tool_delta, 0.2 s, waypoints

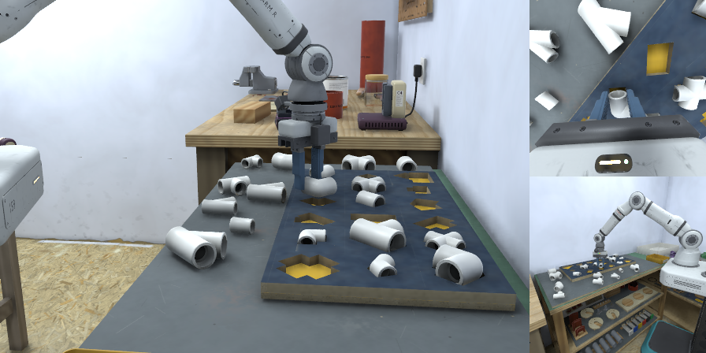R 80 274 1070, 0 100 0, 80 0 61, 32. Base. Camera 349, 0 24 97, 100 1 0

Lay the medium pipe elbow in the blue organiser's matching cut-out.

R499500501500500500468
